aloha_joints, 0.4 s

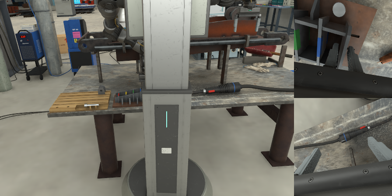R joints 141 72 -136 130 -84 13 143, 356 -462 463, 0 0 -100, 0 100 0, 110. L joints 59 15 -114 90 -57 -30 -10, 376 127 71, 1 0 -100, 13 -99 0, 22. Torso joints 788. Base. Camera -1046 3 678, 90 8 -42, 8 -100 -4
[1.038, 0.268, -1.995, 1.568, -0.991, -0.516, -0.182, 0.20, 2.453, 1.258, -2.366, 2.271, -1.461, 0.223, 2.494, 1.00, 0.788, 0.000, 0.000, 0.000]

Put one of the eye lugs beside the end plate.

[1.088, 0.287, -1.968, 1.674, -1.076, -0.519, -0.089, 0.20, 2.453, 1.259, -2.367, 2.272, -1.461, 0.222, 2.494, 1.00, 0.788, 0.000, 0.000, 0.000]
